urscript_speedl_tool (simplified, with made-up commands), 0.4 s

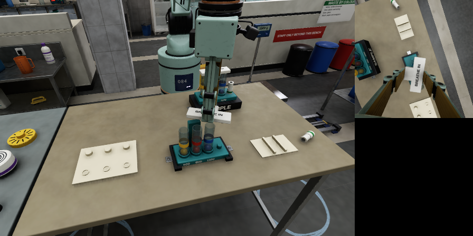R 87 309 445, 0 100 0, -27 0 -96, 65. Base. Camera 1369, -2 61 79, 100 2 0

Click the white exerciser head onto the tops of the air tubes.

speedl(in_tool([-0.061, 0.015, 0.016, 0.00, 0.02, -0.73]), a=5)
rq_move(172)
set_base([0.000, 0.000, 0.000])
